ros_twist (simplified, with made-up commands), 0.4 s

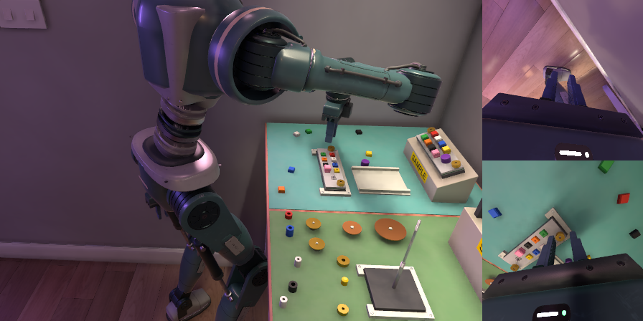R 404 -116 869, 0 0 -100, 86 50 0, 28. L -7 320 404, -3 -1 -100, 100 1 -3, 21. Base. Camera -357 -784 1454, 45 69 -57, 84 -54 1

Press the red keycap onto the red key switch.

right_twist: {linear: {x: 0.051, y: 0.050, z: 0.000}, angular: {x: -0.01, y: 0.01, z: 0.69}}
right_gripper: {position: 0.028}
left_twist: {linear: {x: 0.000, y: 0.000, z: 0.000}, angular: {x: 0.00, y: 0.00, z: 0.00}}
left_gripper: {position: 0.021}
cmd_vel: {linear: {x: 0.000, y: 0.000}, angular: {z: 0.000}}
